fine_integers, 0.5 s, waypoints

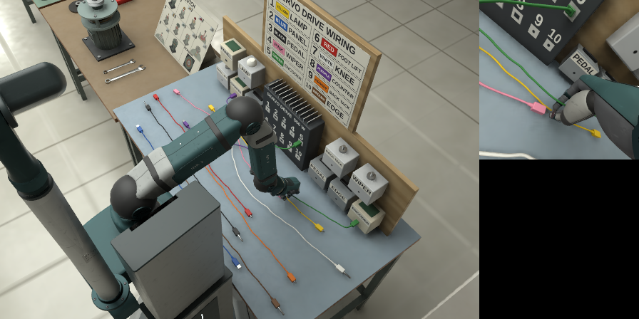R -48 -499 828, 0 0 -100, -24 -97 0, 0, tips 15 38 124, 16 56 126, 6 43 74. Base. Camera -527 183 2158, 44 -40 -80, -68 -74 0
-4755,-49895,82779,31166,-3799,9,0,1507,3774,12438,1643,5596,12578,622,4334,7447,0,0,0

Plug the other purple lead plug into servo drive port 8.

-4277,-43334,82805,31098,-4133,0,0,1520,3744,12445,1539,5620,12584,619,4339,7476,5,0,3
